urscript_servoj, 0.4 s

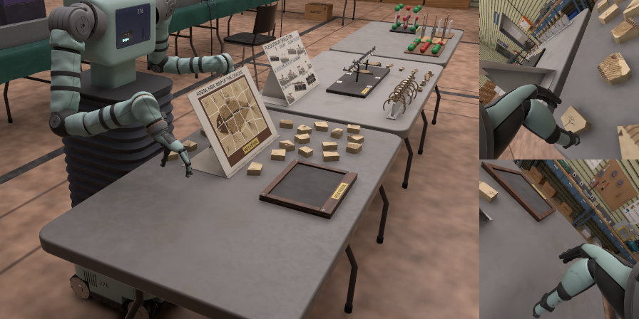R joints 8 24 -3 112 42 -92 45, 451 -300 106, 0 0 -100, 100 -9 0, 81, tips 13 -10 103, 18 89 104, 3 90 105. L joints -20 19 17 119 24 -87 73, 274 484 52, 0 0 -100, -56 -83 0, 61, tips 13 -3 105, 18 -76 105, 4 -76 105. Torso joints 295. Base. Camera 1209 -1375 771, -41 80 -44, 89 46 2
servoj([0.1325, 0.4149, -0.0440, 1.9595, 0.7258, -1.6029, 0.7914]) # right
rq_move(0) # right
set_thumb([0.013, -0.010, 0.103]) # right
set_index([0.018, 0.089, 0.104]) # right
set_middle([0.003, 0.090, 0.105]) # right
servoj([-0.3500, 0.3367, 0.3000, 2.0686, 0.4265, -1.5168, 1.2705]) # left
rq_move(63) # left
set_thumb([0.013, -0.003, 0.105]) # left
set_index([0.018, -0.076, 0.105]) # left
set_middle([0.004, -0.076, 0.105]) # left
set_torso([0.295])
set_base([0.000, 0.000, 0.0000])

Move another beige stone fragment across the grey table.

servoj([-0.3490, 0.3338, 0.2787, 2.0149, 0.3824, -1.4495, 1.2636]) # left
rq_move(64) # left
set_thumb([0.013, -0.002, 0.105]) # left
set_middle([0.004, -0.076, 0.106]) # left
set_base([0.000, 0.000, -0.0001])
